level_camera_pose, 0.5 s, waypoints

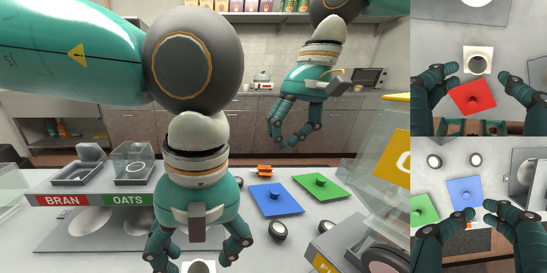R 178 131 291, -12 99 0, -99 -12 -2, 10, tips 0 -13 144, 12 14 146, -12 14 146. L -8 231 120, 0 100 0, 100 0 4, 53, tips 0 36 146, 12 -35 146, -12 -35 147. Base. Head 0 23. Camera 340, 0 39 92, 100 0 0
R545533323488599500401488498010t500500500i500500500m500500500 L498558280500600500600500504053t500500500i500500500m500500500 B500500500 E500500

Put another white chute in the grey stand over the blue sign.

R576536311485599499401485498013t500498501i500501500m500501501
